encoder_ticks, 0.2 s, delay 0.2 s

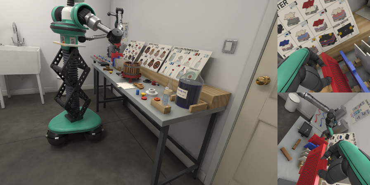R joints 44 50 -15 124 82 -96 -12, 402 -183 1211, 12 -6 -99, 49 87 1, 12, tips 11 28 124, 16 66 125, 6 45 62, -10 43 56, -22 41 51. L joints 48 14 -34 67 39 -64 9, 631 74 982, -6 -18 -98, -95 31 0, 13, tips 15 -26 124, 15 -64 125, 7 -45 63, -10 -43 56, -22 -42 51. Torso joints 378. Base. Camera -687 -1436 1184, 73 59 -35, 65 -75 10
2553,2618,1878,3463,2978,960,1915,12,11,28,124,16,66,125,6,45,62,-10,43,56,-22,41,51,2597,2204,1665,2805,2492,1317,2151,13,15,-26,124,15,-64,125,7,-45,63,-10,-43,56,-22,-42,51,378,0,0,2048

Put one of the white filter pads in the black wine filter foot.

2554,2618,1878,3463,2978,959,1916,0,20,64,109,22,30,107,6,45,62,-10,43,56,-21,41,51,2590,2201,1662,2807,2486,1325,2154,0,19,-62,109,22,-28,107,7,-45,63,-11,-43,56,-21,-42,51,378,0,0,2048
